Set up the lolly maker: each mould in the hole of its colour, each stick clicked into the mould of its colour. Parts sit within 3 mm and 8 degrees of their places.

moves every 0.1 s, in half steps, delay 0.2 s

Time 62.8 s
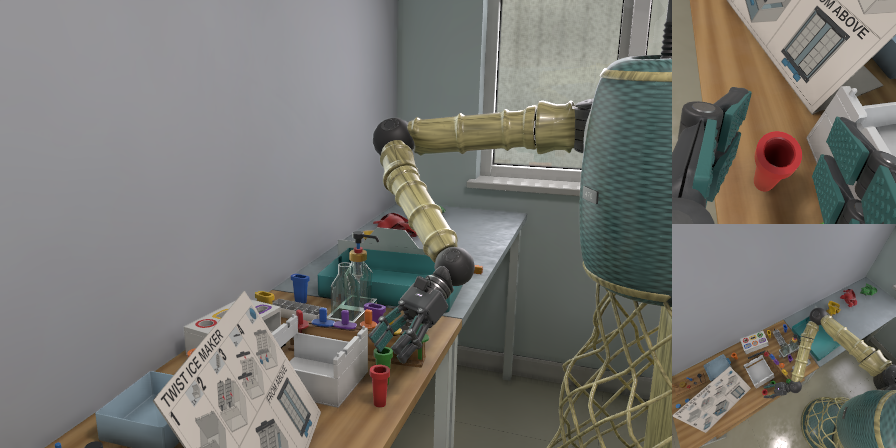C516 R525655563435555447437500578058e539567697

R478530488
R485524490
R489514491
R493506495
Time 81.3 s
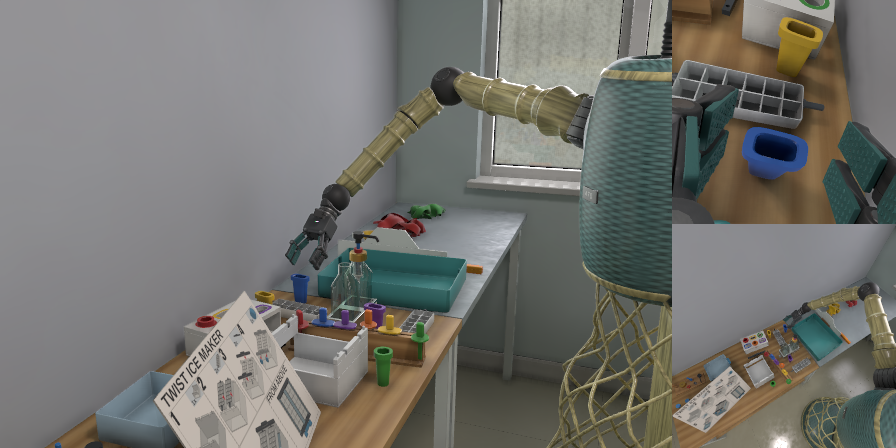C516 R474655707458565437417500556073e585536758

R488524481
R486524482
R490520485
R495512489
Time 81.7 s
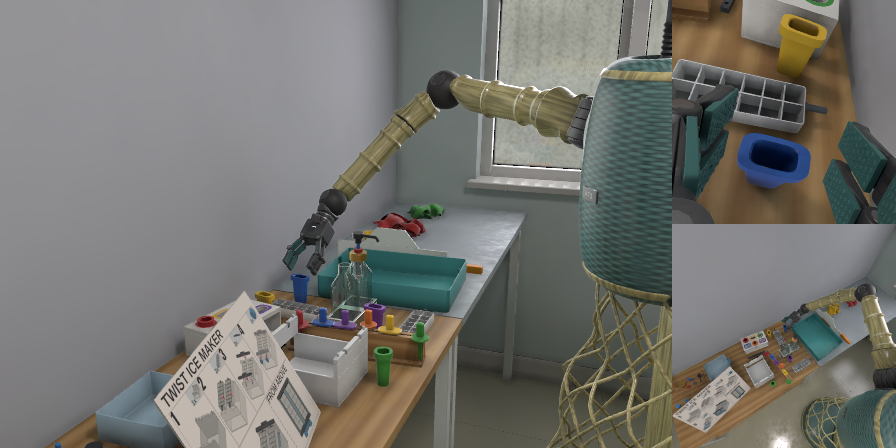C516 R471660704458565436416500555073e581540755

R499506494
R500500496
R500498496
R500498498500500500477
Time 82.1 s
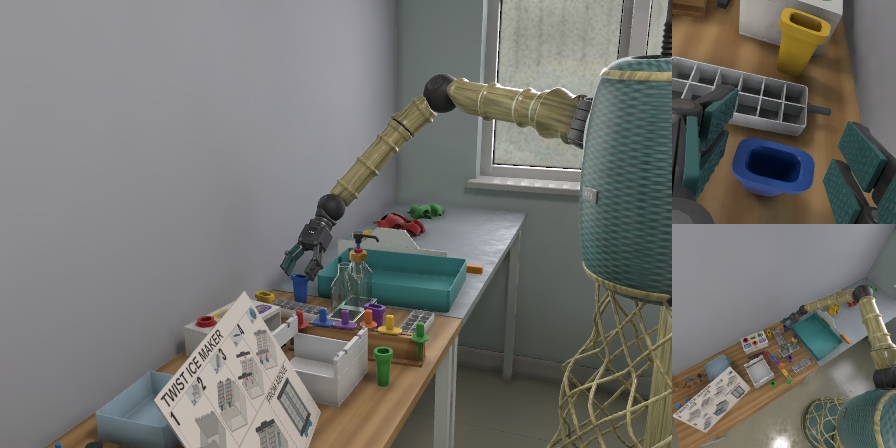C516 R470662703458565436416500555073e580541754

hold
hold
R502498498
R502498500
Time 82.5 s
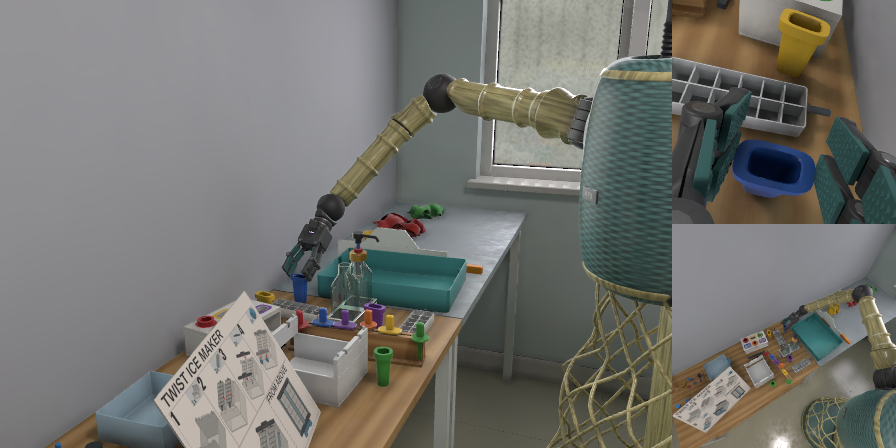C516 R470662702458565436416500555055e580541754

hold
R502500500500500500495
hold
hold
hold
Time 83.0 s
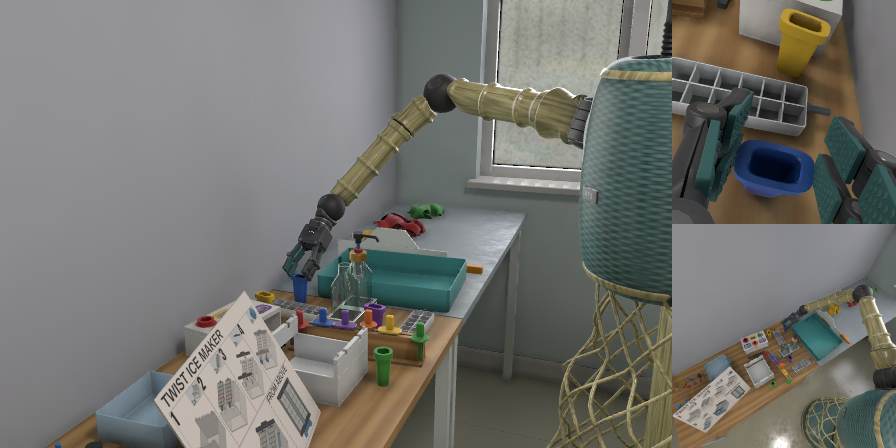C516 R470662703458565436416500555054e580541754

hold
R500478498
R497454494500502500500
R489436473500512500500
R478432450502524500500
R470440433502532500500
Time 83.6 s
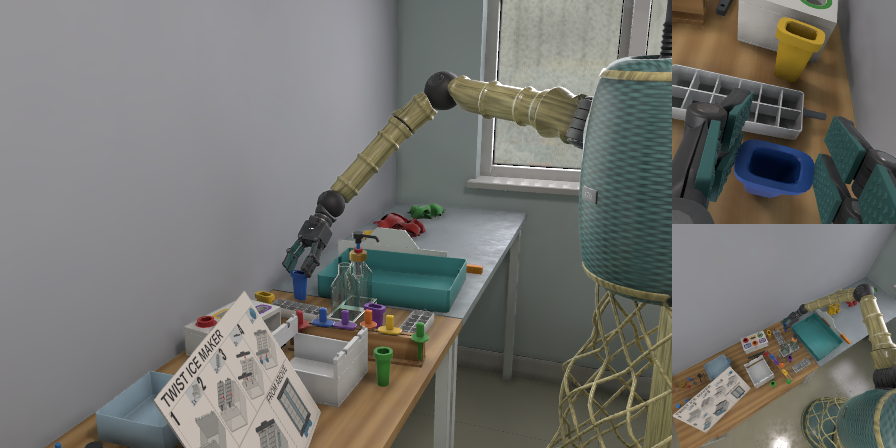C516 R470656702457564437417500556054e582535755

R465452426500536500500
R465458424500538500500
R465460426500538500500
R465460426500538502500
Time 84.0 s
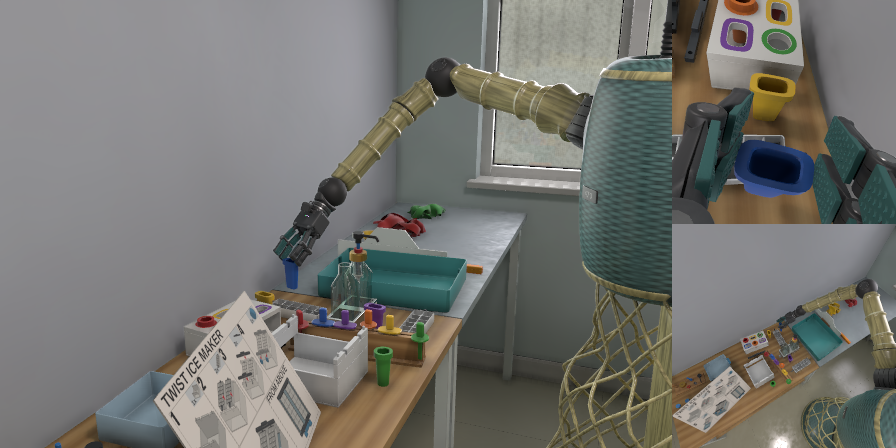C516 R463644688443565449434500575054e579527751

R465462426500540502500e468496471
R465466426500540500500e459498463
R465472422500538500500e450500452
R465480422500538500500e443506442
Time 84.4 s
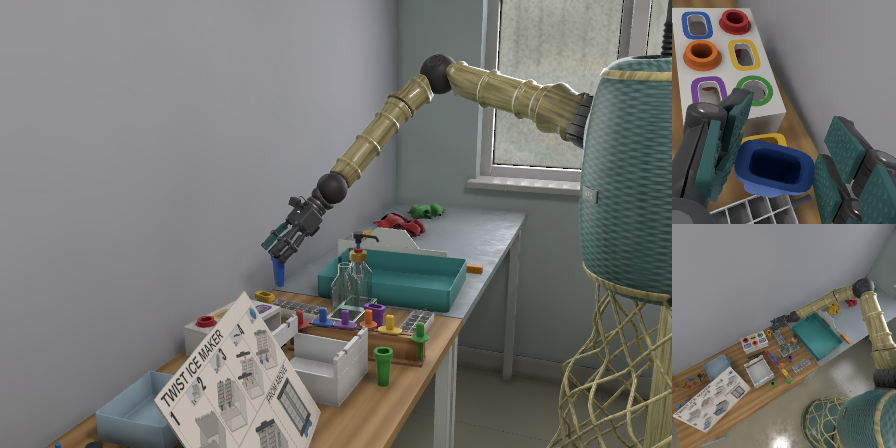C516 R455636672431564468458500591054e572526744

R465486424500538500500e435504429
R465494426502538500500
R465498428502538502500
R465504424502540502500
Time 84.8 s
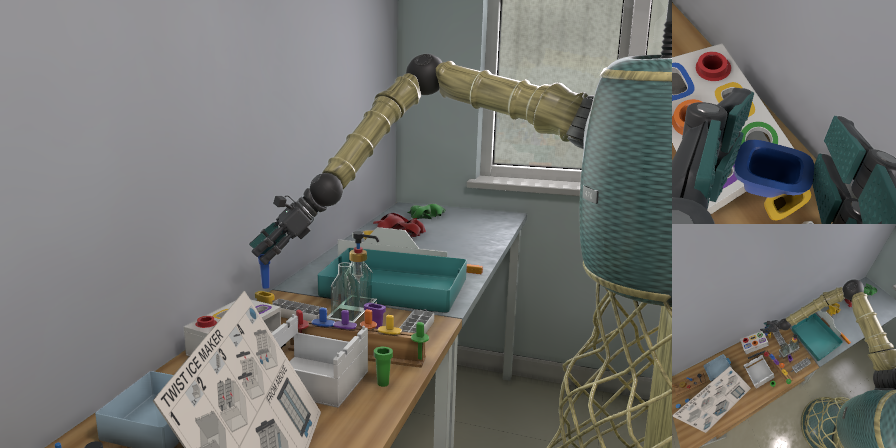C516 R447632656425565489486501599054e559526729

R465508424500540500500
R465512424500538500500
R465514426500538500500
R465514426502538502500
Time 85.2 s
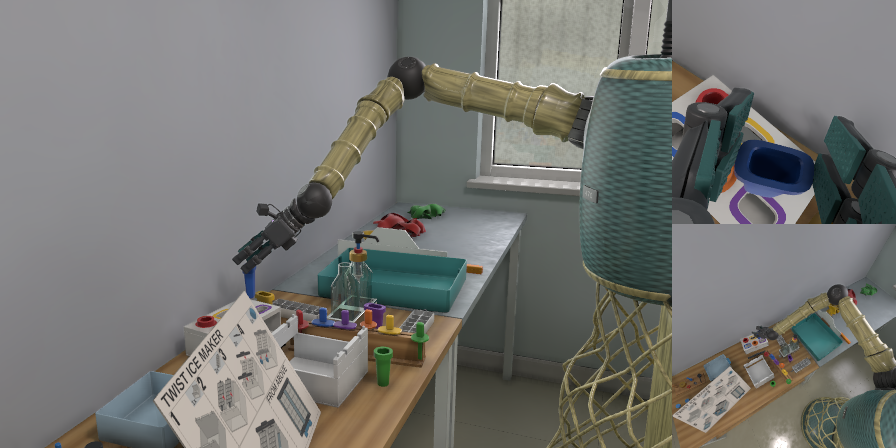C516 R440633640425565511515500599054e545529707

R467512425502538502500
R472512435500532500500
R476510446500526500500
R484506464500520502500
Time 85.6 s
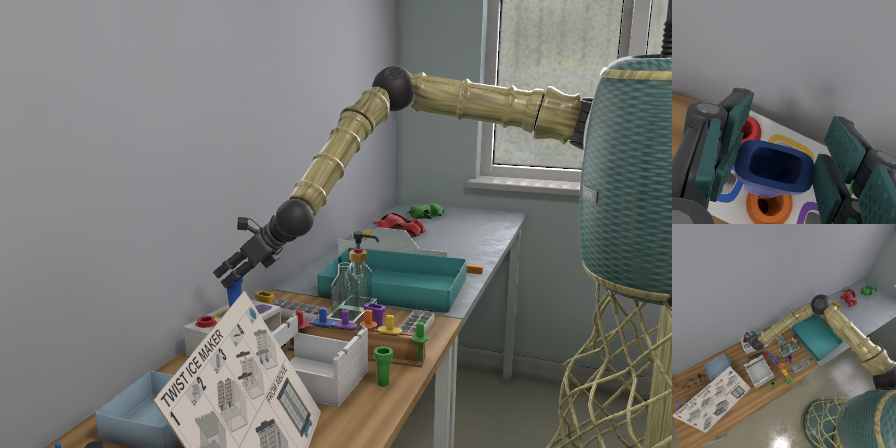C516 R433636624431565532542500591054e535535682

R491504477500512502500
R495500489500504500500
hold
R500500502500500500500
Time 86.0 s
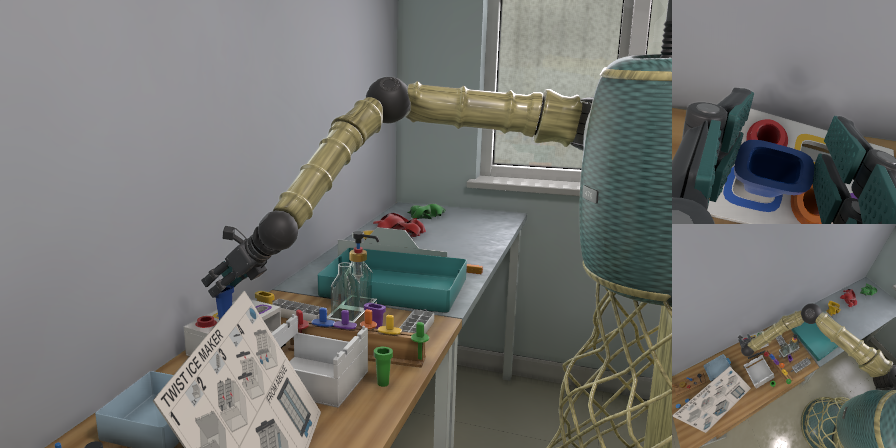C516 R429638616435564541553500585054e533539672

hold
hold
R500498502
R500506502
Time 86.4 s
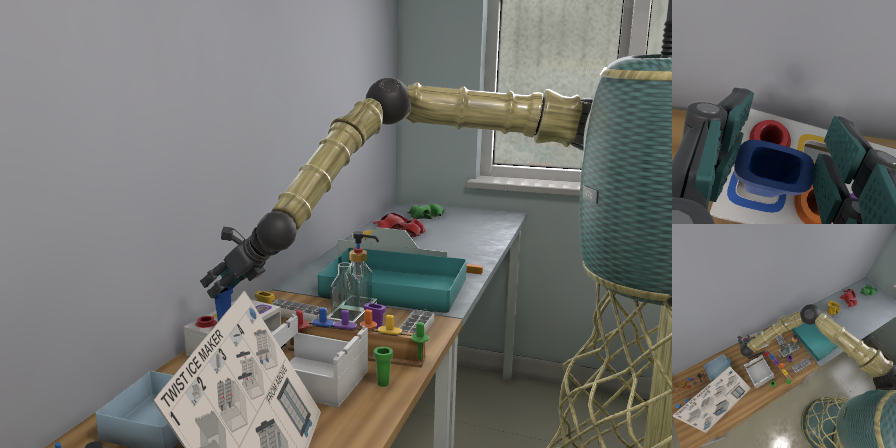C516 R429638616435565541554500584054e533539672

R502520500
R502538498
R500550498
R500556498
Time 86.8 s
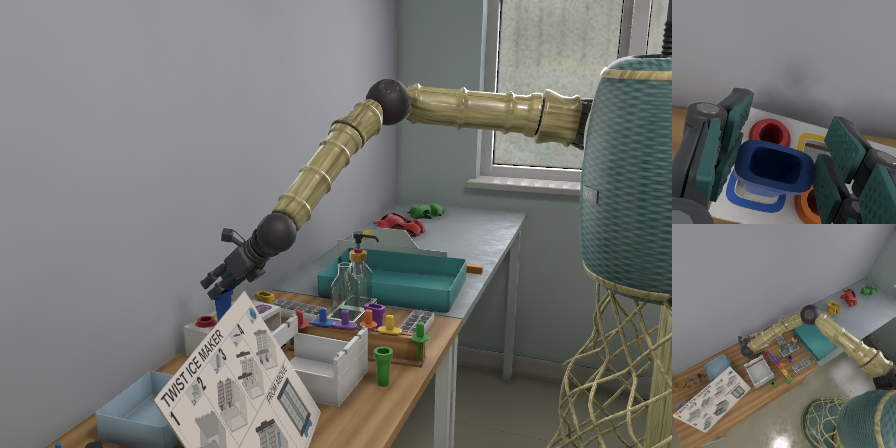C516 R429641617436565541554500584054e532542671

R500558500
R502552500
R500540500
R500528498
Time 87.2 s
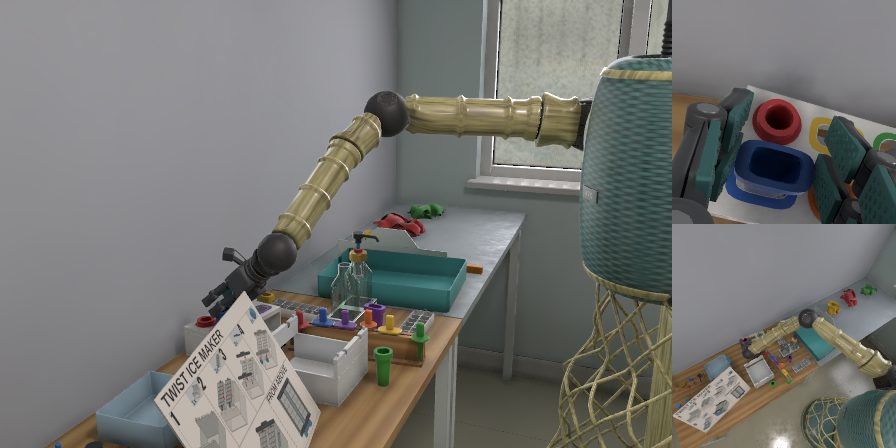C516 R429653617436565541554500584054e531550669

R502522498
R502514500
hold
hold
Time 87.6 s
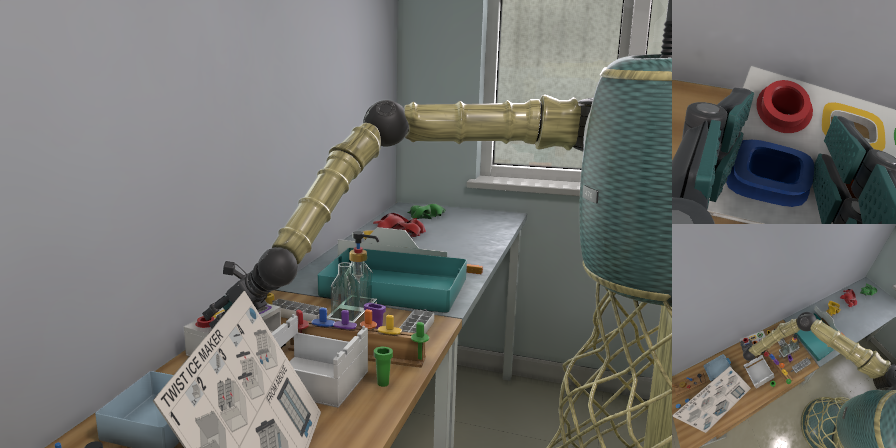C516 R429659617436565541554500584054e531553667

R500500498500498500510
R500500500500500500509
hold
hold
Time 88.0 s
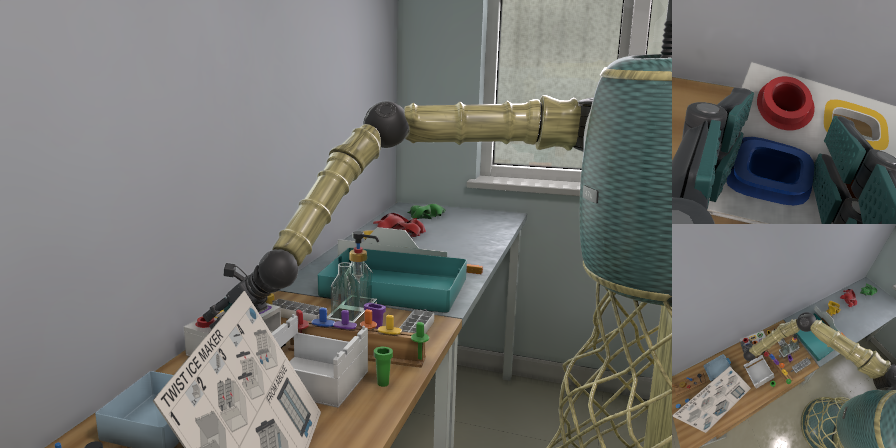C516 R429660616435565540553500585058e531553667

hold
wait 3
R502500498
hold
hold
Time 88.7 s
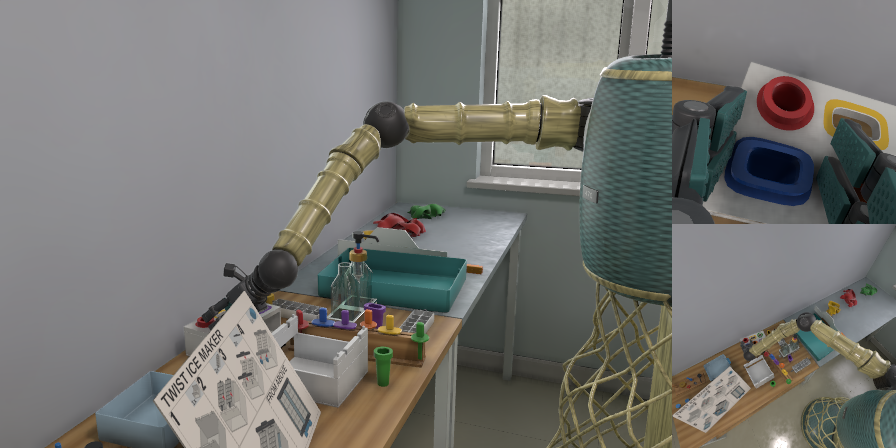C516 R429660617435565541553500585063e531553667

R500498498
hold
R500496500
R506482497500498500500
R515464494
R545458485500494502500
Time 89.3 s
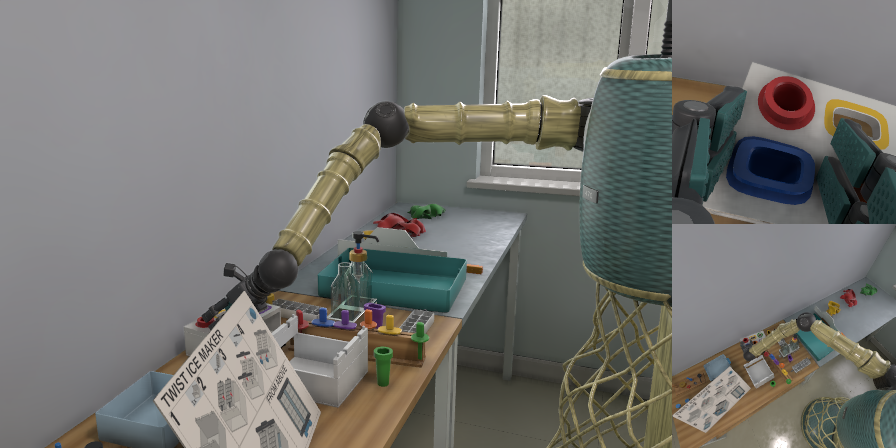C516 R430658616435565540553500585064e531552668

R574464475500488502495
R589470469502484502500
R593472467502484502500
R597476466500484502500
